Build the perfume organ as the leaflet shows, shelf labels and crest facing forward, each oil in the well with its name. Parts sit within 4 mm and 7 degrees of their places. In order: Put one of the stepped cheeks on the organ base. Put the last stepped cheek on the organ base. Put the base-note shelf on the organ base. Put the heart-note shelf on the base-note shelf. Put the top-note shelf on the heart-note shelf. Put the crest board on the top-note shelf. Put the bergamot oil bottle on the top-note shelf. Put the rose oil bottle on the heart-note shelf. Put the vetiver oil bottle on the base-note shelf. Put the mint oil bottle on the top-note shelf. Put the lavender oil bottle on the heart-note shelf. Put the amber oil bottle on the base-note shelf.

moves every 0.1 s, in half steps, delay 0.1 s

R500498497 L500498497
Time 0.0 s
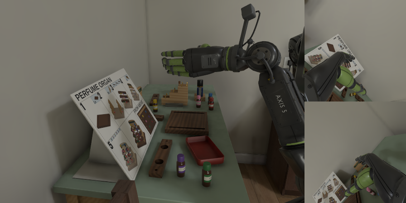C519 R587537531421501438438497579096t515488623i521606624m504606625r487607622l472604602e687579497 L522514401469496595594486530096t515512623i521394624m504394625r487393622l472396602e586577330

L500498500
L503496506496502502500
L508492518490506505500
L513488531482510508500
L519488542474514511500
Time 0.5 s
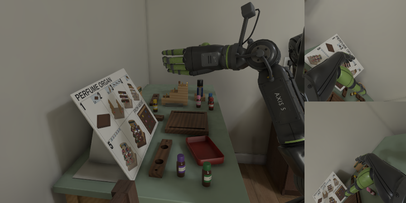C519 R587537531421501438438497579096t515488623i521606624m504606625r487607622l472604602e687579497 L523513403471499596595489528096t515512623i521394624m504394625r487393622l472396602e585576331

L523488549467514516500e456452489
L526490551460516517500e451440485
L529494548454516520500e451432488
L529500543447516522500e451424488
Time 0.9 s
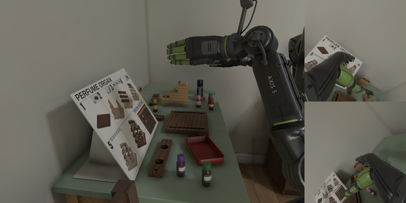C519 R587537531421501438438497579096t515488623i521606624m504606625r487607622l472604602e687579497 L528512414481520596598505519096t515512623i521394624m504394625r487393622l472396602e575566329

L525506534444514522500e454418485
L521510522443512524500e460412485
L514514508440508524500e467410483
L505516494439506522500e474408481
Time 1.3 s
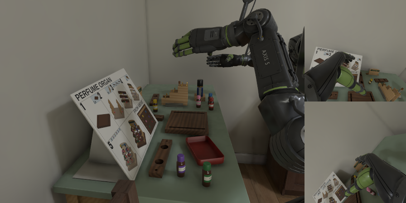C519 R587537531421501438438497579096t515488623i521606624m504606625r487607622l472604602e687579497 L534514422483554582596527502096t515512623i521394624m504394625r487393622l472396602e565549326

L498516482441504519500e482410481
L493514472446500518500e489416479
L492508465450498516500e495424482
L490504461455496513500e499432486
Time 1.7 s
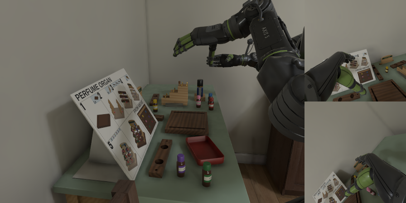C519 R587537531421501438438497579096t515488623i521606624m504606625r487607622l472604602e687580497 L534519418473581552591540484096t515512623i521394624m504394625r487393622l472396602e561529322

L488502459464494510500e503444481
L490500464471494508500e505456488
L493498472478496507500e504468493
L495498482486498503500e503482494
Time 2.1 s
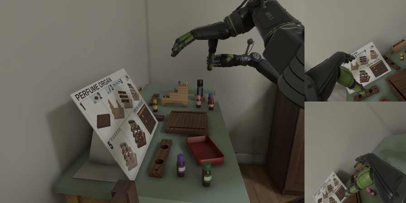C519 R587537531421501438438497579096t515488623i521606624m504606625r487607622l472604602e687579497 L531521409464590526588542476096t515512623i521394624m504394625r487393622l472396602e562517319

L498498490e503488497
Le501494499
hold
hold
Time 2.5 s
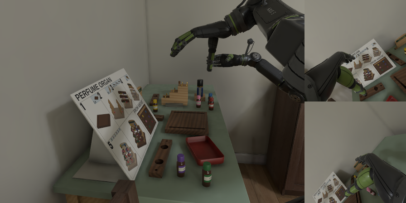C519 R587537531421501438438497579096t515488623i521606624m504606625r487607622l472604602e687579497 L530521406463591519587542474096t515512623i521394624m504394625r487393622l472396602e562514318

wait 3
L501496496
hold
L500498497
hold
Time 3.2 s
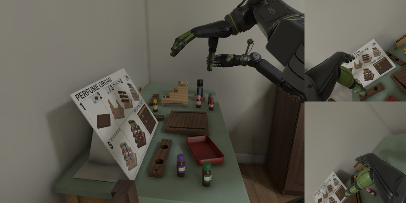C519 R587537531421501438438497579096t515488623i521606624m504606625r487607622l472604602e687579497 L530520406463591520587542474096t515512623i521394624m504394625r487393622l472396602e562514318

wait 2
R496498496
R490496491501496499500
R479496481503492500500e482502511
R469496474503490500500e472506512
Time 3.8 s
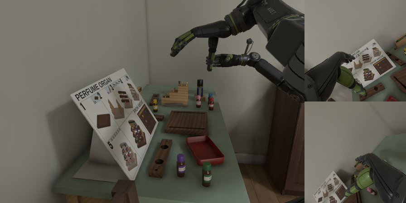C519 R586537530423502437437497577096t515488623i521606624m504606625r487607622l472604602e686579497 L530520406463591520587542474096t515512623i521394624m504394625r487393622l472396602e562514318

R460494466504486498500e465506517
R451492455507484495500e458502522
R445490447510482495500e452500526
R444486440510478495500e446498529
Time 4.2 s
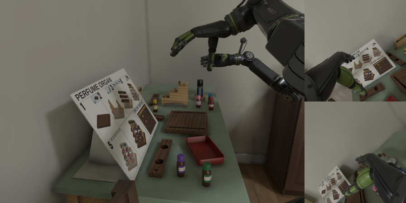C519 R576536522430506429428495570096t515488623i521606624m504606625r487607622l472604602e679580501 L530520406463591520587542474096t515512623i521394624m504394625r487393622l472396602e562514318

R442484436513478495500e440494532
R440482429518478492500e435488535
R442482425521478492500e432480538
R445482424525478490500e432474538
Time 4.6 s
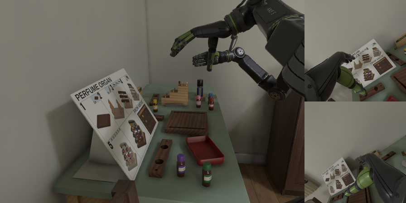C519 R564533507444518419417492556096t515488623i521606624m504606625r487607622l472604602e666579508 L530520406463591520587542474096t515512623i521394624m504394625r487393622l472396602e562514318

R449484426529480489500e429466538
R456484430532482489500e432460538
R461486436535486489500e435454538
R465488446539490490500e441448538
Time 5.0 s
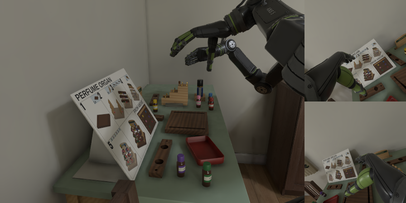C519 R553531492459540418409489540096t515488623i521606624m504606625r487607622l472604602e650572517 L530521406463591520587542474096t515512623i521394624m504394625r487393622l472396602e562514318

R471490457542494490500e446440538
R476492470542500490500e453436536
R480492484542504490500e459432533
R484492499544508491500e469430528
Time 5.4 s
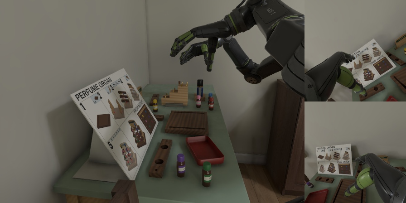C519 R546531484466567434407485534096t515488623i521606624m504606625r487607622l472604602e638559525 L530521406463591520587542474096t515512623i521394624m504394625r487393622l472396602e562514318

R486492515544512491500e476428526
R491490527542518493500e485430525
R497488538538520494500e494434521
R500484547537522496500e501436520
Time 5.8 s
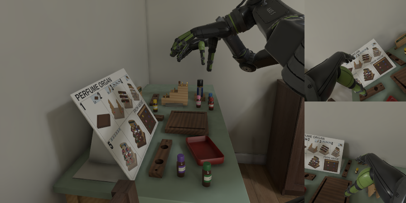C519 R543530490465586463410480539096t515488623i521606624m504606625r487607622l472604602e633543531 L530521406463591520587542474096t515512623i521394624m504394625r487393622l472396602e562514318

R504482552534524499500e505442515
R507478558531526499500e513446515
R511480559528526499500e516452512
R515480557524524500500e514462508
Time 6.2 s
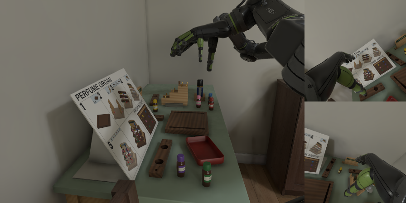C519 R544527504463593491418472549096t515488623i521606624m504606625r487607622l472604602e635530535 L530520406463591520587542474096t515512623i521394624m504394625r487393622l472396602e562514318

R516480553521522501500e517466508
R518478549518522501500e516470506
R517480543516520501500e514476505
R517484538513516501500e511484502
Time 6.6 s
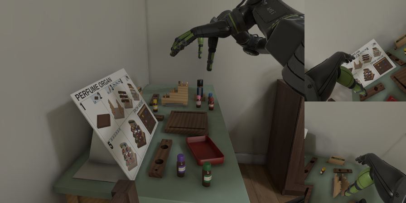C519 R548523516463592512427464558096t515488623i521606624m504606625r487607622l472604602e639522537 L530520406463591520587542474096t515512623i521394624m504394625r487393622l472396602e562514318

R515486531510514501500e513484504
R512488522507512501500
R509490514504506501500
R506494505503502500500
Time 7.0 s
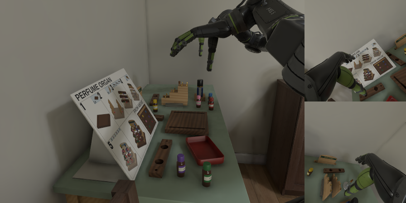C519 R550520523464591521433459562096t515488623i521606624m504606625r487607622l472604602e641519538 L530520406463591520587542474096t515512623i521394624m504394625r487393622l472396602e562514318

hold
hold
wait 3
R503496494
hold
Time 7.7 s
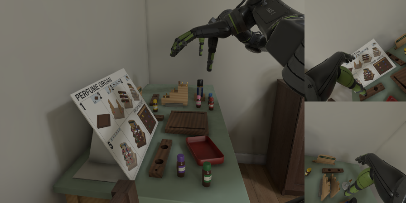C519 R551520524465591522433459562096t515488623i521606624m504606625r487607622l472604602e642519538 L530521406463591520587542474096t515512623i521394624m504394625r487393622l472396602e562514318

hold
R501498499499502501500t500501500i500499500m500499500r500499500l500499500
R495514506494512500500t500512501i500488501m500488500r500488500l500491505
R488534513489520500500t500511501i500486501l500492504
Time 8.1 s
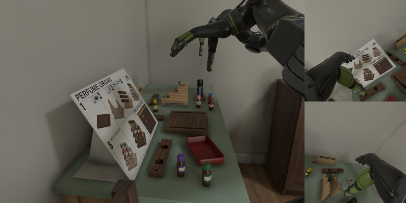C519 R551520524464591522435459564096t515489623i521604625m504605625r487606622l472603603e642519538 L530520406463591520587542474096t515512623i521394624m504394625r487393622l472396602e562514318

R482548516483526501500t500514501i500487501m500488500r500489500
R481550518483530501500t500513500i500488500m500488500r500488500l501489503
R481552518483530501500t500512500i500489500m500488500r500488500l500487502
R481552518484530499500t500512500i500490500m500488500r500488500l500488501
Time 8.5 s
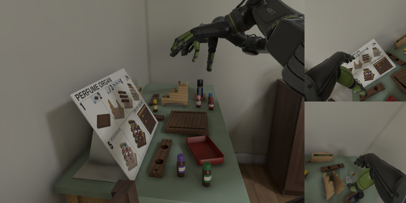C519 R546531528468593517449468580065t515507625i521586626m504588625r488588622l473588609e637522537 L530521406463591520587542474096t515512623i521394624m504394625r487393622l472396602e562514318

R481552518484530499500t500511500i500488500m500488500r500488500l500492499e474512493
R481552518483530498500t500510500i500488500m500488500r500488500l500492499
R482550519483530498500t500509500i500494500m500489500r500489500l500491500
R481552518486530498500t500508500i500494500m500495500r500495500l500496500
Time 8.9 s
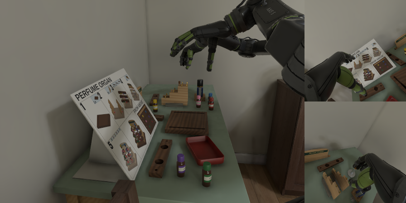C519 R542543532472595511469480593037t515520624i521571626m504573625r488573622l473575609e631525535 L530520406463591520587542474096t515512623i521394624m504394625r487393622l472396602e562514318

R480552519486530498500t500503500m500496500r500496500l500496500
R481550518486530498500t500499500i500498500m500499500
R481550518487532496500t500504499i500496499m500497499
R481550518487530496500t500502500i500500499m500499500
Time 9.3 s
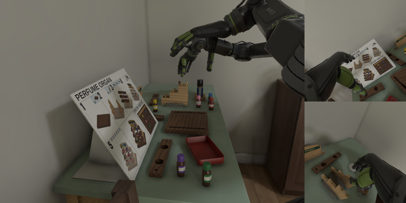C519 R537556537476597505491492599029t515524625i521567626m504568625r488568622l473570609e624530532 L530521406463591520587542474096t515512623i521394624m504394625r487393622l472396602e562514318

R488546513490522496500
R495534506494514497500i500502500
R499518501
hold
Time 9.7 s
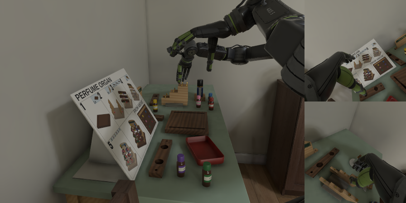C519 R535565540479598502506500600026t515526624i521567625m504567625r488568622l473570609e618534528 L530521406463591520587542474096t515512623i521394624m504394625r487393622l472396602e562514318

hold
hold
hold
R500518500499500501500
R499542499t500503500i500497501m500498500r500498500l500498500
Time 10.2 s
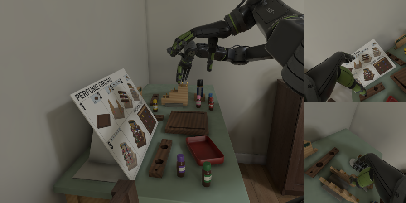C519 R534566540479598502506499600026t515526625i521567625m504567625r488568622l473570609e617534528 L530520406463591520587542474096t515512623i521394624m504394625r487393622l472396602e562514318

R500556500501498501500t500505499i500499500e506514500
R500558500501498501500t500502500i500498500l500498500
R501548499
R501534496i500499500
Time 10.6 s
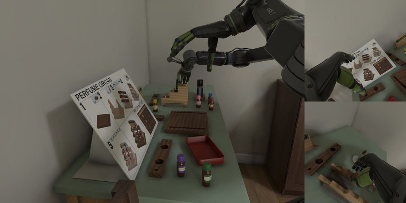C519 R534579540478598501505500600021t515529624i521566625m504565625r488566622l473568609e619537528 L530521406463591520587542474096t515512623i521394624m504394625r487393622l472396602e562514318

R501514499
hold
hold
R503498497t500505500i500496500m500495500r500495500l500495500
hold
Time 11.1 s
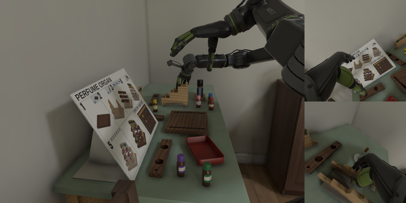C519 R534582540478598502505500600021t515529625i521565625m504565625r488566622l473567609e619539527 L530520406463591520587542474096t515512623i521394624m504394625r487393622l472396602e562514318

Rt500505500i500495500m500495500r500494500l500495500
R501496499t500505500i500495500m500495500r500494500l500495500
Rt500505500i500495500m500495500r500495500l500495500
Rt500505500i500495500m500494500r500494500l500495500
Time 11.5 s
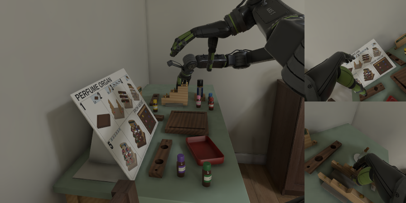C519 R534582540478598502505500600009t515535625i521559626m504558626r488558622l472560609e619539527 L530520406463591520587542474096t515512623i521394624m504394625r487393622l472396602e562514318

Rt500500499i500500499m500494500r500494500l500495500
Rt500505498i500497499m500499499l500495500
Rt501511496i500496498m500499498
Rt501516495i500493498m500499498
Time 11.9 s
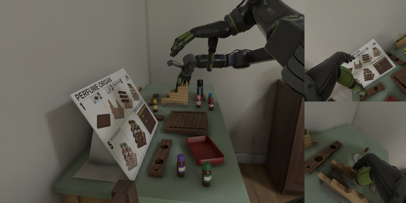C519 R534582540478598502505500600007t515534625i521558625m504555626r487552622l472554609e619539527 L530521406463591520587542474096t515512623i521394624m504394625r487393622l472396602e562514318

R501494499t501516495m500497499r500497499
R501478499i499493498m500497499
R501460499
R503452497i499492497r501497498
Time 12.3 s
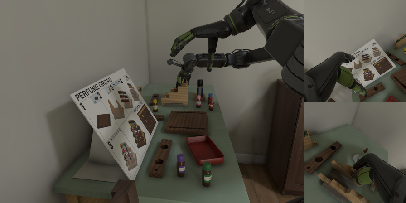C519 R534579540478598502505500600006t516536624i521558626m504556626r487552623l472553609e619539527 L530521406463591520587542474096t515512623i521394624m504394625r487393622l472396602e562514318

R503452497t500513496
R501466499
hold
hold
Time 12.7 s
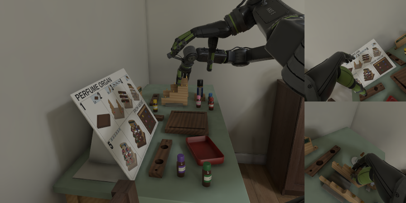C519 R534572540478598502505500600005t516536625i521558625m504555625r488551622l472553609e618536528 L530520406463591520587542474096t515512623i521394624m504394625r487393622l472396602e562514318

hold
hold
R500466497t499513496i500493498
R501432496t498511496
R500402489501492499500r500499499
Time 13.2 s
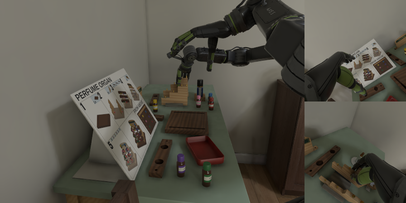C519 R534570540478598502505500600005t516536625i521558625m504555625r488551621l472553609e618535528 L530521406463591520587542474096t515512623i521394624m504394625r487393622l472396602e562514318

R499392480503482497500t498510497i500493498e487456502
R500410467504472496500i500494498m500498499e490460502
R498438458507462493500t498510497e496474502
R497462453507458493500
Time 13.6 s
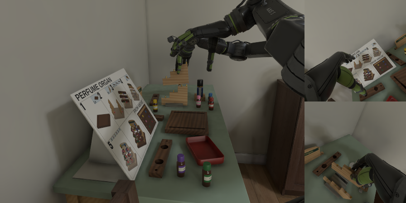C519 R534550536480598501493498600006t516536625i521558626m504555625r487552621l472553609e616527529 L530520406463591520587542474096t515512623i521394624m504394625r487393622l472396602e562514318

R498476452504458493500i499495498
R498484452504456493500
R498490452504456493500t498510497
R498496452503458494500r501499500
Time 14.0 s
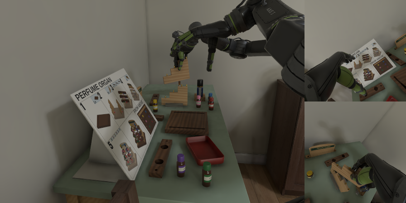C519 R533544526486599500461495592006t515536625i521558625m504555625r487552621l472553609e617525529 L530521406463591520587542474096t515512623i521394624m504394625r487393622l472396602e562514318

R500498453503458494500
R500500453503456494500
R497504453501456493500
R497506453501458493500
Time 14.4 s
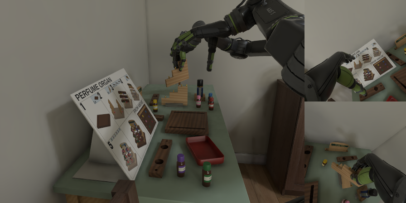C519 R532544516491600499433495574006t515536625i521558625m504556625r488553622l472553609e618526530 L530520406463591520587542474096t515512623i521394624m504394625r487393622l472396602e562514318

R498506452500458494500e500498500
R498508452500456494500e500500500
R500508453498456493500e500502500
R500510453497458494500
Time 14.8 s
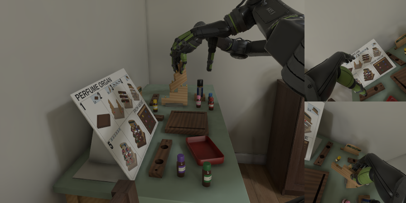C519 R531546506497600498412498548006t515536625i521558625m504556625r488553622l472553609e618526530 L530520406463591520587542474096t515512623i521394624m504394625r487393622l472396602e562514318

R498508455497458494500
R498510452497458494500
R498508452497458494500
R498510452496458496500
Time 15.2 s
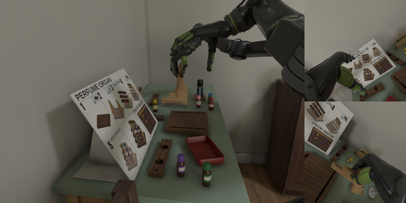C519 R531549496503600497402504517006t515536625i521558625m504556625r488553622l472553609e616527529 L530521406463591520587542474096t515512623i521394624m504394625r487393622l472396602e562514318

R497510453494458495500
R497510453494456495500
R498508452494456495500
R500508453494458495500
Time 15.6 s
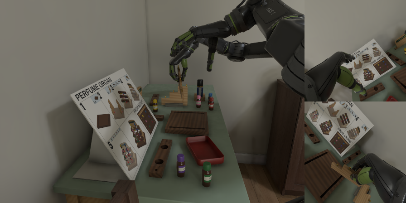C519 R530552486509600496402508484006t515536625i521558625m504556625r488553622l472553609e612529526 L530520406463591520587542474096t515512623i521394624m504394625r487393622l472396602e562514318

R498510455493458496500
R500510453493458496500
R500510453493458496500
R498510452491458495500
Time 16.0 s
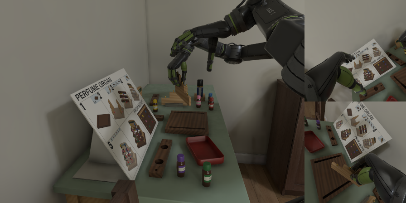C519 R529555475514599495412510453006t515536625i521558625m504556625r488553622l472553609e606531522 L530521406463591520587542474096t515512623i521394624m504394625r487393622l472396602e562514318

R498510452491458495500
R498510455490460496500
R498512455490460496500e466504463
R500512453488458495500e463502458
